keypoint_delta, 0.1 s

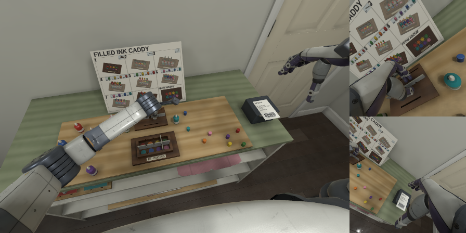R 349 303 348, 0 100 0, -22 0 98, 96, tips 15 -12 123, 21 106 124, 4 106 125, -13 107 122, -28 104 102. L -100 607 470, 0 100 0, 22 0 -98, 20, tips 15 -29 125, 24 -64 126, 6 -64 125, -10 -40 66, -21 -39 59. Base. Camera 1449, 0 80 60, 100 0 0

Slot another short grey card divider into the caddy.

R500500500 L500500500498500506501500493t500494500i500506500m500505500r500500500l500500500
